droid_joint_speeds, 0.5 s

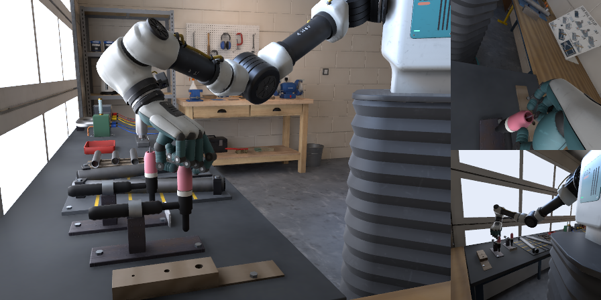R joints 41 35 62 66 -114 -95, 475 -413 141, 1 1 -100, -6 100 1, 18, tips 17 24 106, 17 70 108, 6 44 74, -10 40 66, -22 39 59. Torso joints 447. Base. Camera 1029 -102 320, -90 -38 -20, -39 92 0

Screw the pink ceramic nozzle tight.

[0.00, 0.00, 0.00, 0.00, 0.01, 0.02, 0.89, 0.000, 0.011, -0.002, 0.000, -0.010, 0.000, 0.000, 0.000, 0.000, 0.000, 0.000, 0.000, 0.000, 0.000, 0.000, 0.000, 0.000, 0.000, 0.000]
